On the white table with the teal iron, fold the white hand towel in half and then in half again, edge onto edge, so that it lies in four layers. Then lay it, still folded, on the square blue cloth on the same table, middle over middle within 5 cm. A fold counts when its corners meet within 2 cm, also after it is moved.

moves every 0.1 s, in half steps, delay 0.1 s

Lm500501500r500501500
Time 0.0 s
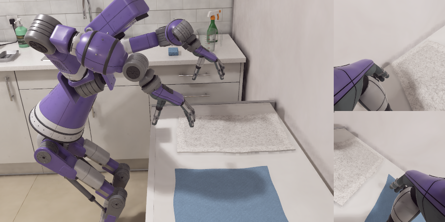C526 R501629493500600500600500502096t515488623i521606624m504606625r487607622e408557501 L540628587500600500400500498096t515512623i521394624m504394625r487393622e496600658

L520484492490500487500t500494501i500506501m500506500r500506500
L551460477475498467500t500489501i500511501m500512500r500512500
L574430460459500450500t500489501i500512501m500512500r500512500
L582402448449506435500t500487500i500512500m500512500r500512500
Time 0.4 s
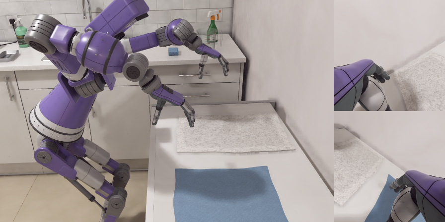C526 R501629493500600500600500502096t515488623i521606624m504606625r487607622e408557501 L550620582520597485402519496083t515502624i521405626m504404625r488404622e496601659

L566380440446520427500t500488500i500512500m500512500r500512500e500518522
Re500500500 L543362432443534422500t500488500i500511500m500512500r500512500e500526522
L502364428449554424500t500494500i500502500m500502500r500506500e500540526
L455384423461570427500t501482499i500508500m500504500r500504500e501552523
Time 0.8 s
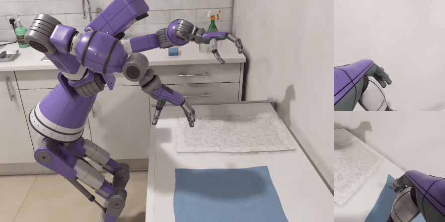C526 R501629493500600500600500502096t515488623i521606624m504606625r487607622e408557501 L560593567553564444423564500057t515489624i521417626m504417625r488417622e497606663

L409430428479584435500t500497500i500503500m500503500e496542532
L372486432499594446500t500491499i500507499m500505499e489514546
L358554455522594460500t499506500i500499500m500502500e479458559
L358612481541586474500
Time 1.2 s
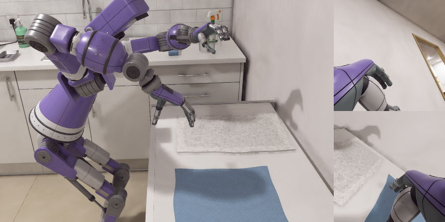C526 R501629493500600500600500502096t515488623i521606624m504606625r487607622e408557501 L536588553529546416464586535045t515481624i521422625m504420625r488419622e494607671

L374656514558574484500e455370538
L396696548575562492500e452362509
L423716580587548496500e455370480
L455708605591530499500e463396459
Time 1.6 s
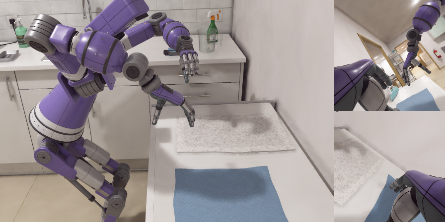C526 R501629493500600500600500502096t515488623i521606624m504606625r487607622e408557501 L513626561500580441496559580051t515486624i521420626m504420625r488419622e486583674

L480680612586516499500e474426454
L497650612577504498500e485452459
L503600585557498496500e493472468
L504550546532498498500
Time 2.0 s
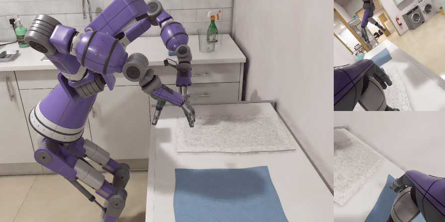C526 R501629493500600500600500502096t515488623i521606624m504606625r487607622e408557501 L511657584499599487502513599052t515486624i521420626m504420625r488419622e483573668

hold
L501502502
hold
hold
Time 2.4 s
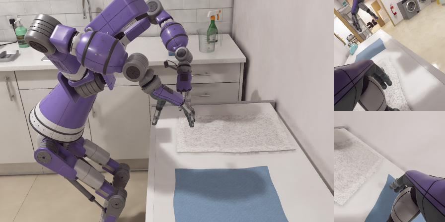C526 R501629493500600500600500502096t515488623i521606624m504606625r487607622e408557501 L511659586500600492501508600052t515486624i521420626m504420625r488419622e483572666

R503500501501498497500
R507498501504496494500
R514496503509496490500e498516484
R521494504511494485500e498520479
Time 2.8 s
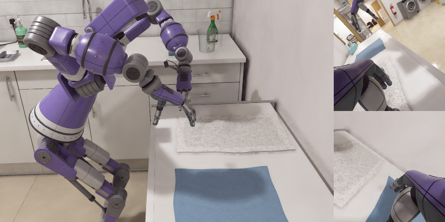C526 R503628493504600503600496504096t515488623i521606624m504606625r487607622e407559499 L511659586500600492501508600052t515486624i521420626m504420625r488419622e483572666

R528494504513492479500e497530471
R536490502515490474500e495542463
R542488502515490470500e495550457
R546484500516490465500e498558453
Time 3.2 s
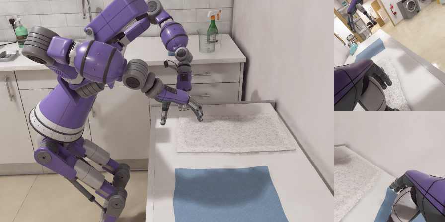C526 R510627494520597514597479509096t515488623i521606624m504606625r487607622e406566492 L511659586500600492501508600052t515486624i521420626m504420625r488419622e483572666

R551482498519492462500e501564452
R557482496520494459500e510574450
R562482492517498458500e514582451
R568484491516502456500e523590451
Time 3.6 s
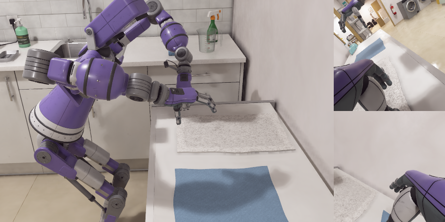C526 R523622494545585527587451508096t515488623i521606624m504606625r487607622e408581482 L511659586500600492501508600052t515486624i521420626m504420625r488419622e483572666

R573488489517504458500e533594456
R579496491517508463500e543596463 L500500500
R583504496515510468500e557598470
R586512508513512475500e567598479
